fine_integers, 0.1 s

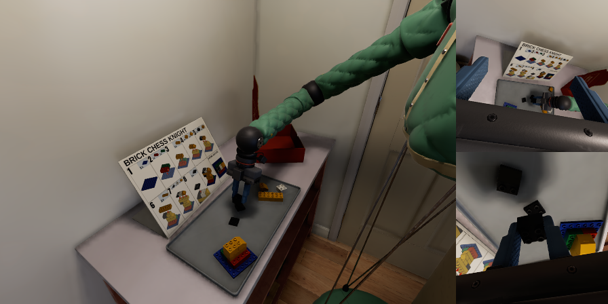R 562 142 914, 3 29 -96, -99 11 0, 30. L 608 543 1471, 65 -41 -64, -15 -89 42, 110. Camera 264 651 1437, 48 -72 -50, -85 -53 -4
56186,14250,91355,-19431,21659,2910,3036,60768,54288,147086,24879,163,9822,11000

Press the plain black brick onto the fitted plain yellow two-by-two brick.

54178,20050,92400,-18454,22386,2732,30,60759,54256,147107,24883,144,9844,11000
